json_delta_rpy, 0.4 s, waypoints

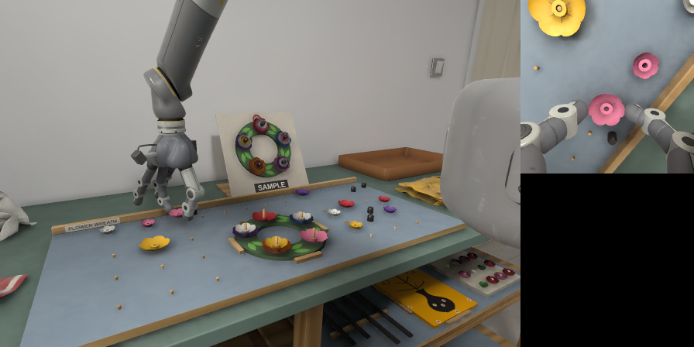R 738 100 58, 0 0 -100, 95 31 0, 42, tips 0 -35 176, 30 111 167, 0 31 178, -30 112 167. Base. Camera 79 352 327, 77 -58 -27, -60 -80 0

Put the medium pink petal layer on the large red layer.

{"arm": {"position": {"x": -40.5, "y": -53.8, "z": 39.6}, "rotation": {"roll": 0.0, "pitch": 0.0, "yaw": 0.5}, "grip": 0.17, "thumb": {"thumb_x": 0.0, "thumb_y": 3.2, "thumb_z": -0.9}, "index": {"index_x": 0.0, "index_y": -0.1, "index_z": 0.3}, "middle": {"middle_x": 0.0, "middle_y": -5.1, "middle_z": -0.9}, "ring": {"ring_x": 0.0, "ring_y": 0.7, "ring_z": -0.6}}}
